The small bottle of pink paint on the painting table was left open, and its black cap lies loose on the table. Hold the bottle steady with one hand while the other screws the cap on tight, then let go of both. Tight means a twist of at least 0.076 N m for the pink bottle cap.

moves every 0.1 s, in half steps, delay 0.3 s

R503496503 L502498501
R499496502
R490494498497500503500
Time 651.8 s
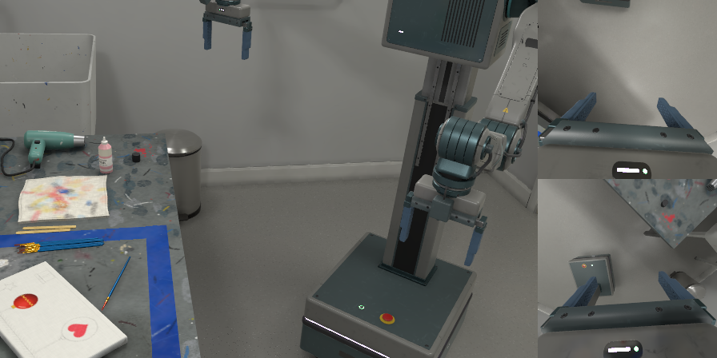C528 R477612631500600500416500554110e482533719 L584648471500600500584500446110e630625542

R471490493493500506500
R445484486488502510500
R416478483482504514500
R390472480478506519500
R365466483474506522500
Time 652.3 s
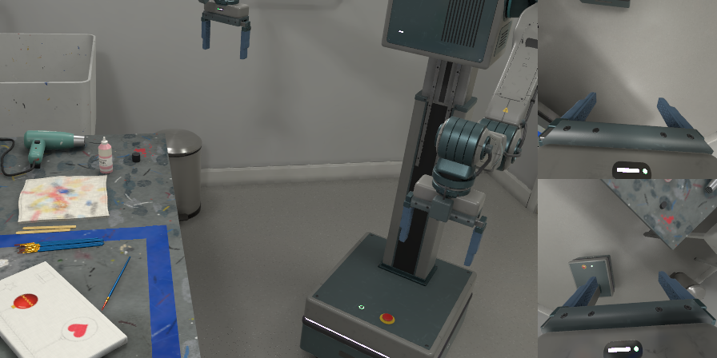C528 R475612631498600498416500554110e482535720 L584648471500600500584500446110e629625542

R342462489473508526500
R325462498472510528500e497606514
R313468508472514528500e497620507
R308478521474516529500e495630490
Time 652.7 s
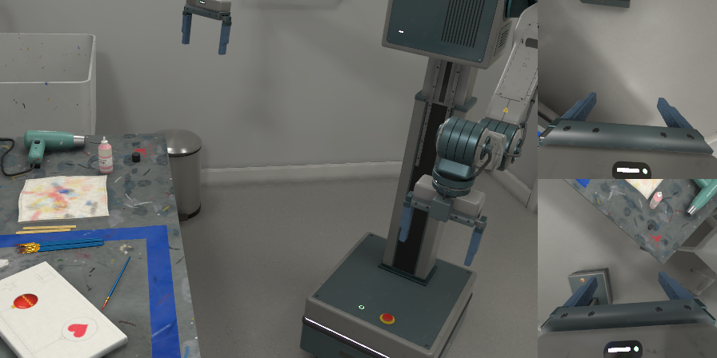C528 R457608627489598486417498556110e482546724 L584648471500600500584500446110e629625542

R306494533477518526500e493642474
R314514541483520523500e492646454
R326538541487520517500
R346564534493518512500
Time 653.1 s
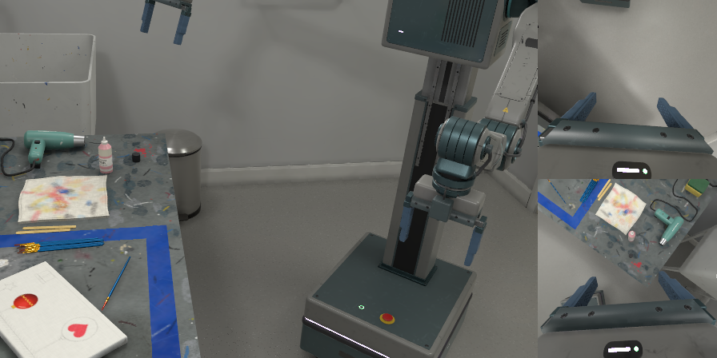C528 R427603628473593473422496562110e481565723 L584648471500600500584500446110e629625542

R368590521498514506500
R395610501503510499500
R422624479507506494500
R450632456509500488500
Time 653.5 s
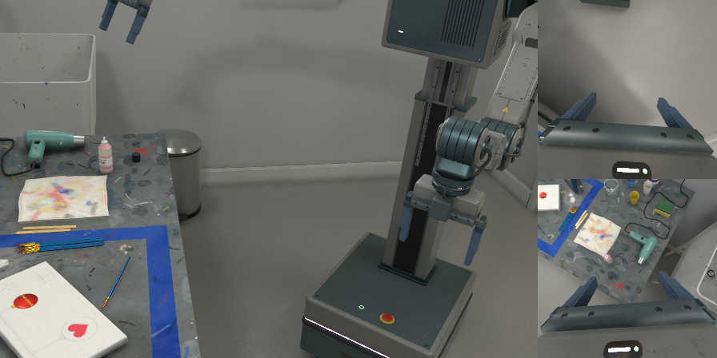C528 R400609634463588470429494570110e480587712 L584648471500600500584500446110e630625542

R476632433512494485500
R498626414513488483500
R519614400515482482500
R534600393515480482500
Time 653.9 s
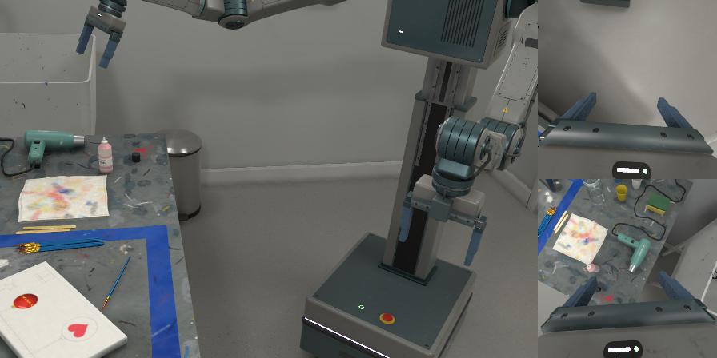C528 R386629631466590473431495572110e479603691 L584648471500600500584500446110e630625542

R543582392515478484500
R547566398512478485500
R547550411511480487500
R542536428508482490500
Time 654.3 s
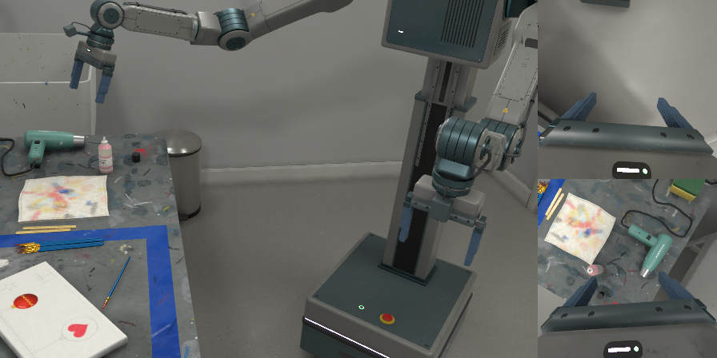C528 R388648616478595478424498565110e481608668 L584648471500600500584500446110e630625542

R533522446507486492500
R522512465
R513504482
hold
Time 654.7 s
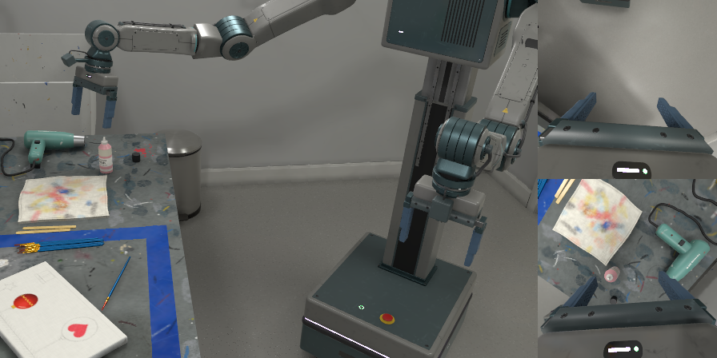C528 R394656603486597481418500557110e482608656 L584648471500600500584500446110e630625543

R505496498
hold
hold
hold
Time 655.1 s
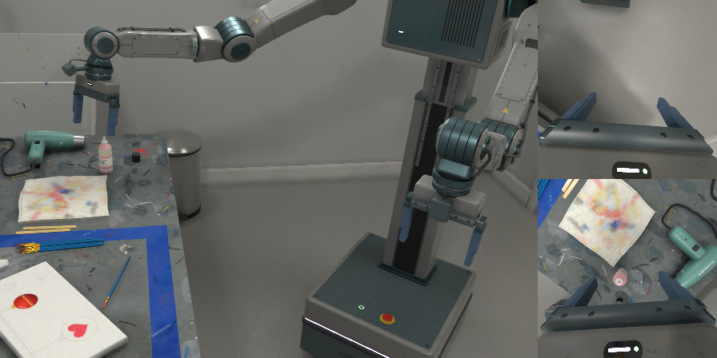C528 R397658599489598483416500554110e483607652 L584648471500600500584500446110e630625543

hold
R506494502
R507492503
hold
R506492502
hold
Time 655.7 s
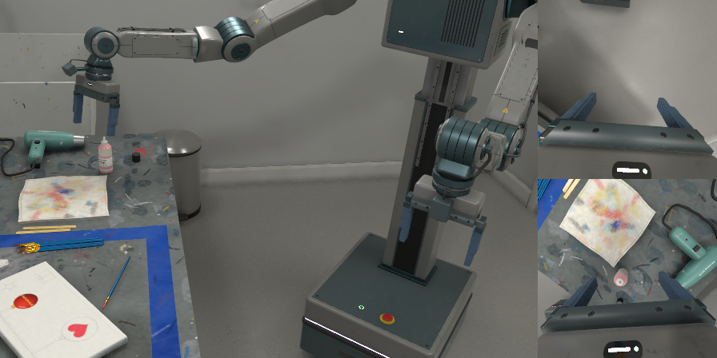C528 R397658599489598482416500554110e483608652 L584648471500600500584500446110e630625543

hold
R506496502500500500460
R516502502500500500460
R527512502500500500460
R534540500
R532566499500500500462
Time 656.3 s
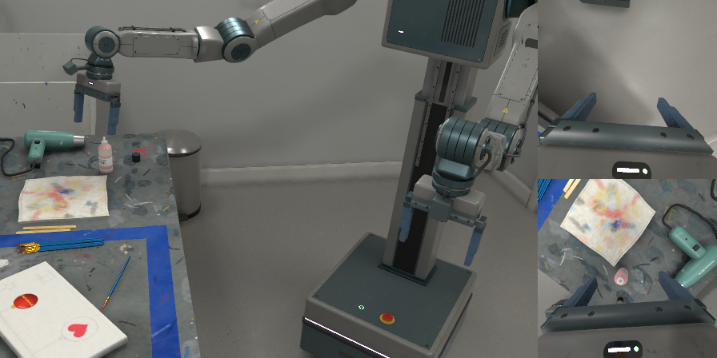C528 R397657599489598482416500554110e483609653 L584648471500600500584500446110e629625543

R523582500
R513582501
R506564500
R504544500
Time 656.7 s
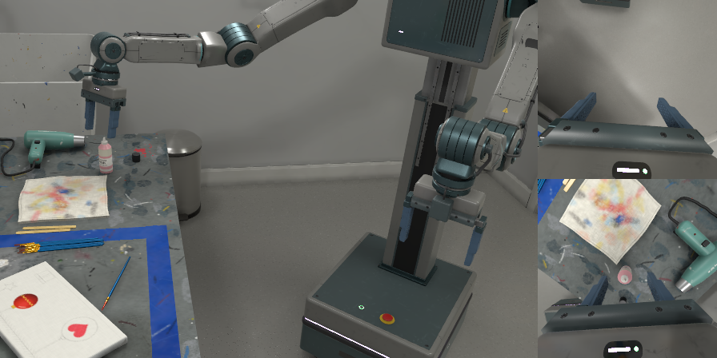C528 R402664599489598483416500554070e486614655 L584648471500600500584500446110e630625543

R504524500
hold
R504500501
hold
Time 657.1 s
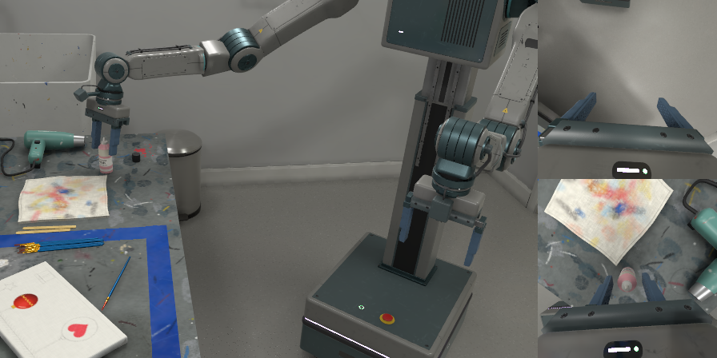C528 R402675599489598483416500554052e487615653 L584648471500600500584500446110e629625543

hold
R503496503500500500474
hold
hold
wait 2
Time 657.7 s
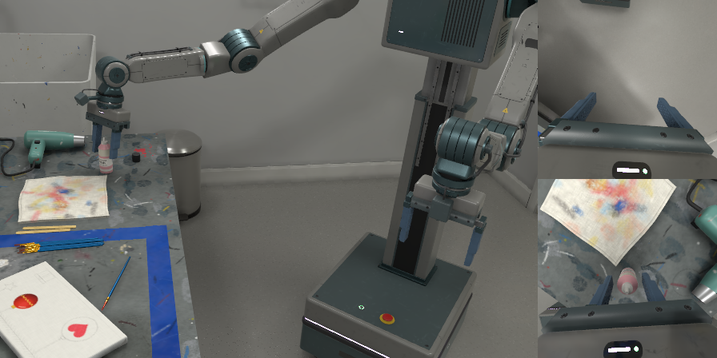C528 R402676599489598483416500554052e487616653 L584648471500600500584500446110e629625543

hold
hold
hold
R504486500499498502500 L498502506501500503460
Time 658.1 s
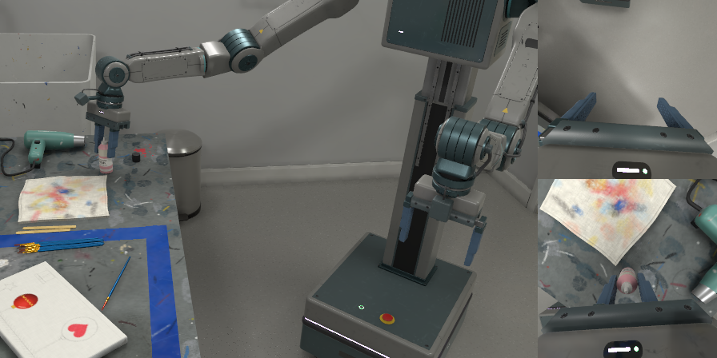C528 R402676599489598483416500554032e487616653 L584648471500600500584500446110e629625543

R507470498499496502493 L488512510503498508460
R525450486500494500504 L468530522509496516460
R553436467500492500500 L443552536514492526500
R586438443500490500500 L419570555521486536462
R613450423500488500500 L400582571531478544500
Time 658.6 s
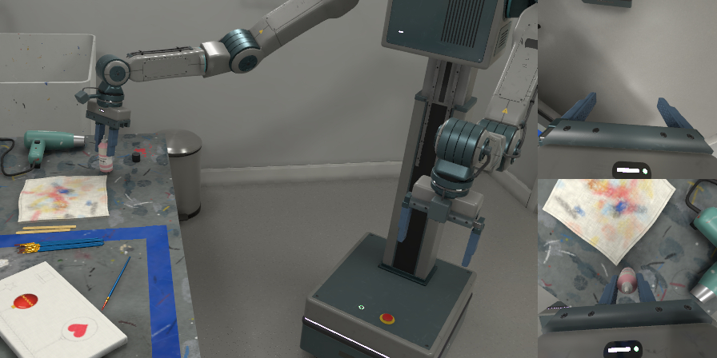C528 R403673598489598482415500553032e487616655 L582650472497600502585503447098e630626543

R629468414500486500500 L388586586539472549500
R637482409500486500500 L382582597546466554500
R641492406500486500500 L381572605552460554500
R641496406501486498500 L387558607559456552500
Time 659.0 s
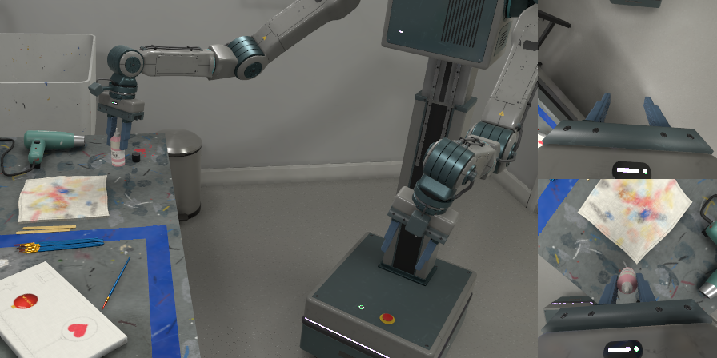C528 R418665588490598482412500548032e493624655 L567662482476596514586528457060e629630548

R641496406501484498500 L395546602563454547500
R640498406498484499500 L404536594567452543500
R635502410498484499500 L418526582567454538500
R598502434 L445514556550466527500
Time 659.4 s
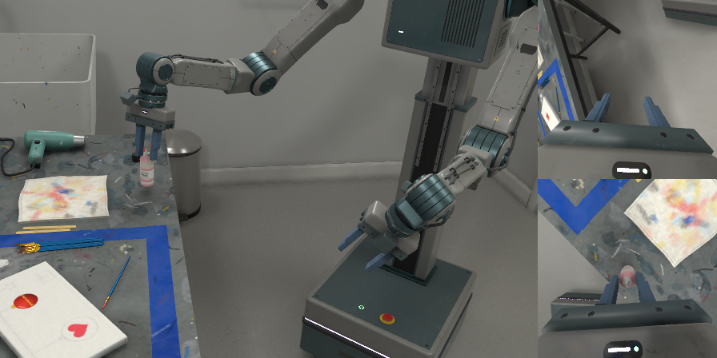C528 R439664573491598482409500540026e503632649 L549673498446578532580559489060e630636555

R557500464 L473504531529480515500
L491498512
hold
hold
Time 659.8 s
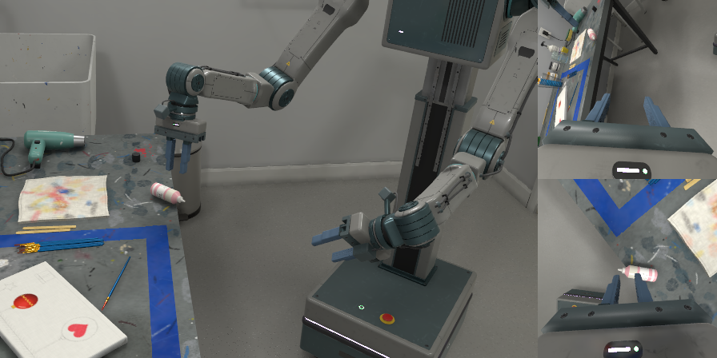C528 R456665561493598480406500534026e513638641 L538677508428557539568570524060e631640561

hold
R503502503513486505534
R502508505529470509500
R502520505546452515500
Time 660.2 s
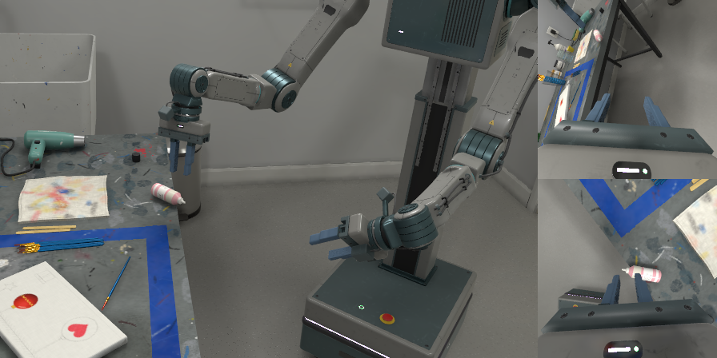C528 R457665561493598480406500534026e514638641 L538677509427556539567570526060e631640561

R502532505559438518500
R500544504567428521500
R498552506574422524500
R493554508578418525500
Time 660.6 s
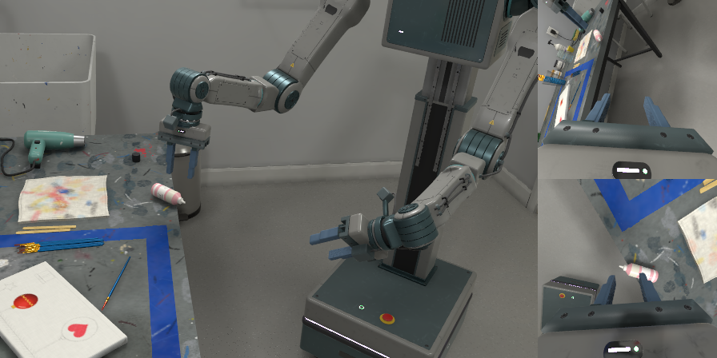C528 R456668562489599498401489513060e516636632 L538677509427556539567570525060e631640561

R488552510580418526500
R483544511578418525500
R481538512574422524500
R479530511566428523500
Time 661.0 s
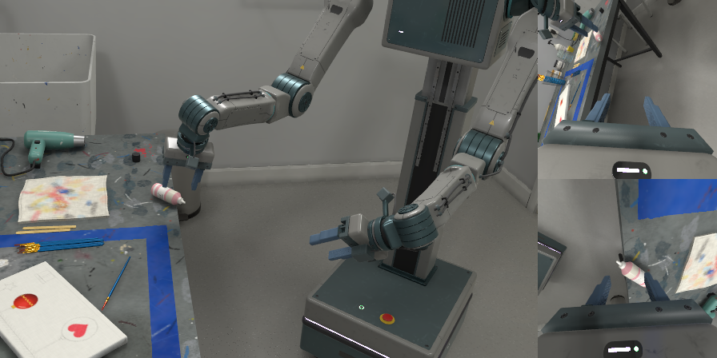C528 R455677563471591529408482465060e524634620 L538677509427556539567570525060e631640561

R481524512559438520500
R483520511544454514500
R488518508526470510500
R493514506513484505500
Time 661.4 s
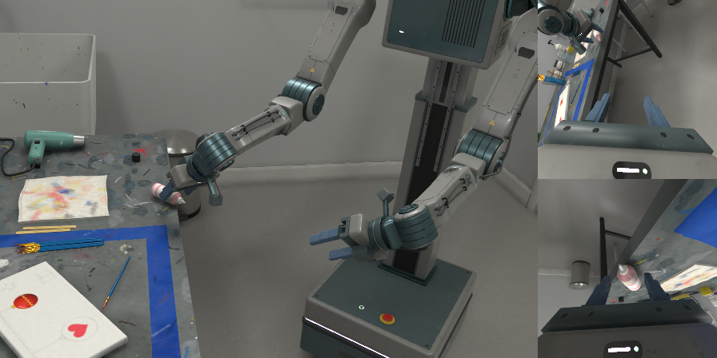C528 R452683564446572544432493427060e531635616 L538677509427556539567570525060e631640561

R496510505
hold
hold
hold
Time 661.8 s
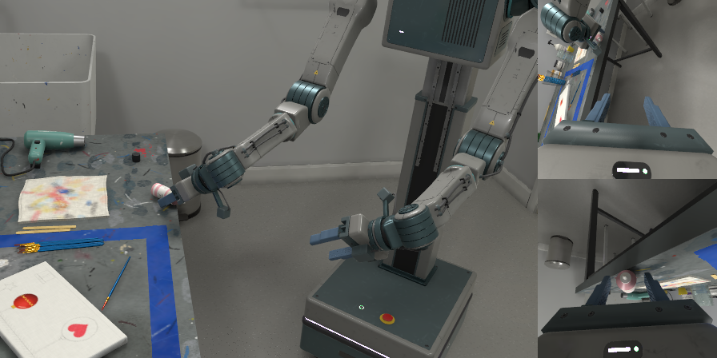C528 R450686565438564544442500418060e533636616 L538677509427556539567570525060e631640561

hold
hold
R501498503500502500463
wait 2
R501498503500500500500
hold
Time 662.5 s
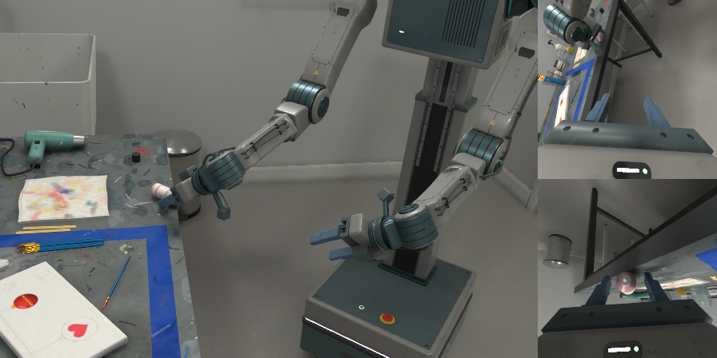C528 R450686565437564544443500418060e533636616 L538677509427556539567570525060e631640561

hold
hold
hold
R502490501 L499498504502498501500
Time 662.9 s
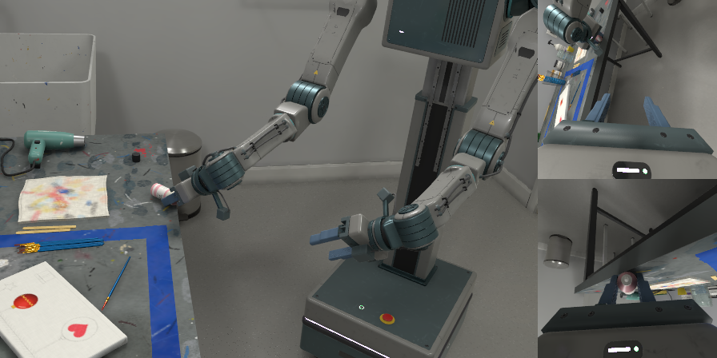C528 R450686565437564544442500418032e533636616 L538677509427556539567570525060e631640561

R504476500496502499500 L495498507506496502500
R514452492489506494500 L489500513513492505500
R528426483475512488500 L484500520521486508500
R551420468460520481500 L477502528532480512500
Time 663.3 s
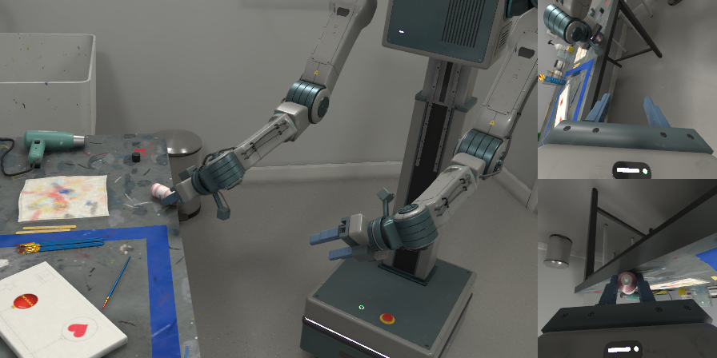C528 R450686565438564544442500418031e533636616 L538677509427556539567570526060e631640561

R577430450450526475500 L471502532541474516500
R597454436441530469500 L466504534549470517500
R607476425434534464500 L466506532555468519500
R613492421429536460500 L468508528558466517500
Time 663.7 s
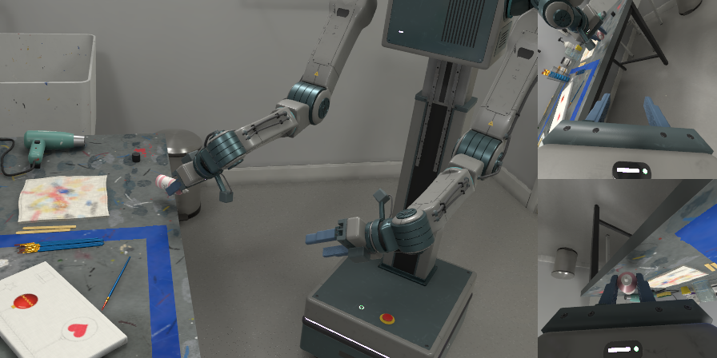C528 R455676562445574538436493423031e534637617 L535678512421548539561569539060e631641563

R617498418426538459500 L471506525558466516500
R618502419422540458500 L476508523561466514500
R618506419422540458500 L480510518562466513500
R618510419422540458500 L485512516560468512500
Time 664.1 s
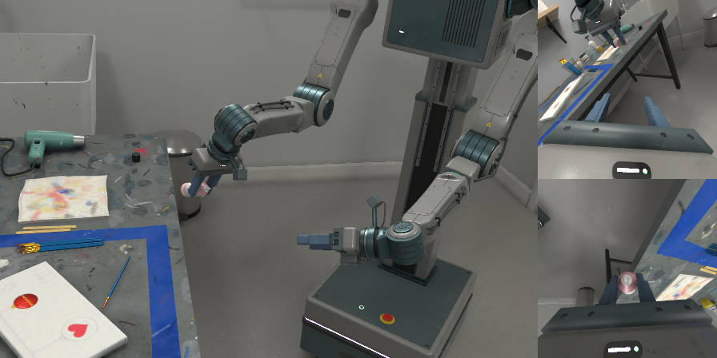C528 R473673549469594512420481444031e537639618 L528679517410526535544555571060e632644569

R618512419424540458500 L489514511558470511500
R616516420426538459500 L493514508552472509500
R613518423431536463500 L496516505547476507500
R603520430438532466500 L499514504540480507500
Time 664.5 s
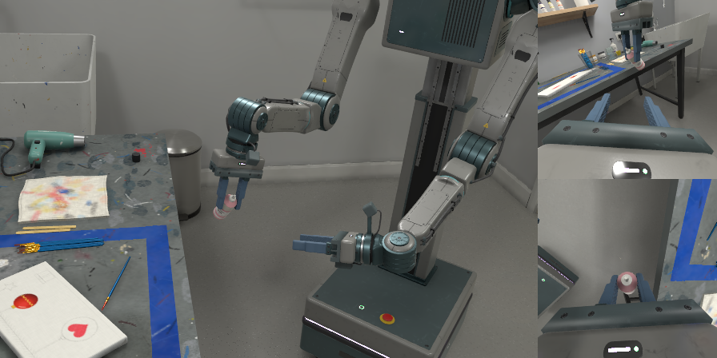C528 R491675536489597476406482471031e544645623 L525681519404510524526531592060e632647574

R591518440445528471500 L499512502532484506500
R573516453457522477500 L501510503526488504500
R553512467473514486500 L501506503518492503500
R534508479 L501502503513494501500
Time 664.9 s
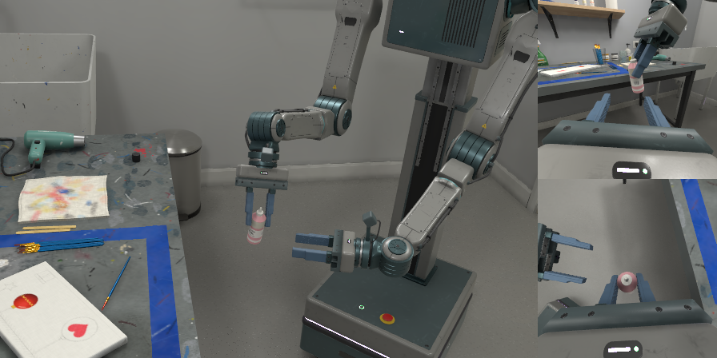C528 R508678524499584445400494493031e554651630 L525684520401502514514508599060e633649577

R519504490
L502498501502498501500
hold
hold
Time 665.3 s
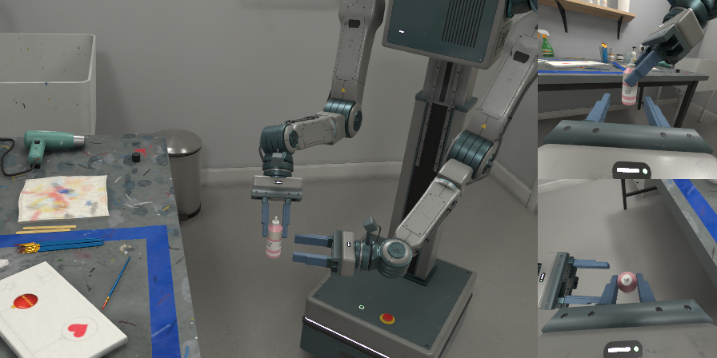C528 R514680520501577436400500499031e560652632 L525685520401500510510500599060e633649579

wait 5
R499498502 L501494503
hold
hold
R499496502
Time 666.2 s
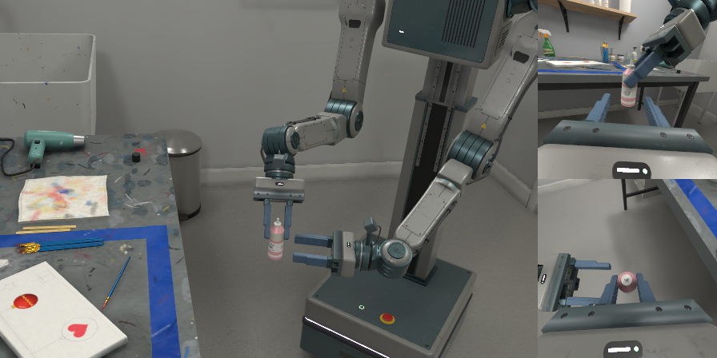C528 R515680519501577436400500499031e560652632 L525685520400500510510500600060e633649579

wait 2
L490496505500500500492
L476498506
L454500508
L438502511
